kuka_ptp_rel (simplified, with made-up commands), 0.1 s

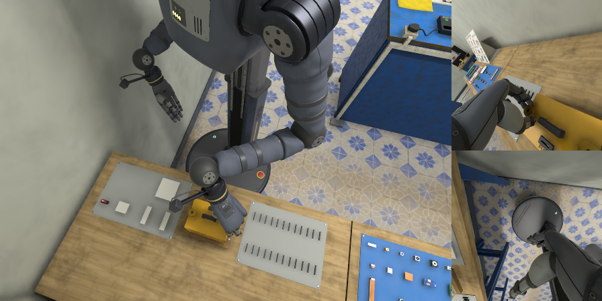R joints -45 9 0 122 39 -75 95, 175 -113 71, 9 92 -37, -8 -36 -93, 96, tips 15 -12 123, 21 106 124, 4 106 125, -13 107 122, -28 104 102. L joints -12 19 -16 117 -23 -106 95, 342 310 103, 0 0 -100, -16 -99 0, 18, tips 16 -28 124, 24 -60 125, 6 -61 125, -10 -40 66, -21 -39 59. Torso joints 875. Base. Camera 424 392 847, -31 -30 -90, -68 73 -1

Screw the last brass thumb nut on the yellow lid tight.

R: PTP_REL {A1 -0.04, A2 -0.03, A3 -0.03, A4 0.01, A5 -0.06, A6 0.04, A7 -0.01}
L: PTP_REL {A1 -2.77, A2 4.95, A3 -0.89, A4 2.34, A5 2.93, A6 7.01, A7 -4.75}
L: GRIP(1.8)
